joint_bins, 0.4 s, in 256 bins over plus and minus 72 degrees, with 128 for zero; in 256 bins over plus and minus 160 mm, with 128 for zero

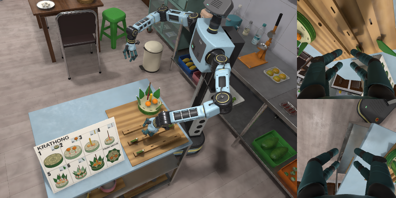R joints 70 55 -84 89 -95 72 87, 516 -261 952, 5 17 -98, -59 80 11, 36, tips 19 -26 131, 19 26 131, -19 26 131, -19 -26 131. L joints 81 77 -104 86 -67 48 71, 502 405 949, 29 -35 -89, 31 92 -26, 18, tips 19 17 131, 19 -17 131, -19 -17 131, -19 17 131. Torso joints 800. Base. Camera 749 1115 2076, -20 -63 -75, -98 18 11

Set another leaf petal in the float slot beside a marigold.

128 128 128 128 128 128 128 82 128 128 128 128 128 128 128 128 128 128 128 128 121 116 130 104 142 122 153 42 128 128 128 128 128 128 128 128 128 128 128 128 128 128 128 128
